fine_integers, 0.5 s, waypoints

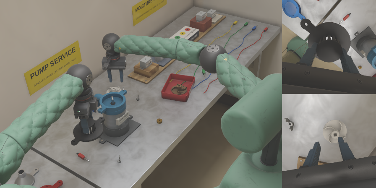R 1065 -166 81, -1 0 -100, 68 73 -1, 44. L 682 200 256, 0 0 -100, 73 -69 0, 55. Camera -331 654 1199, 66 -45 -60, -60 -79 -6
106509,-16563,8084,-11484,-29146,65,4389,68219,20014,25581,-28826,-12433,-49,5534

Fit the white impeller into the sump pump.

107860,-15065,5981,-12559,-28818,72,4389,68189,19918,25652,-28826,-12433,-47,4544
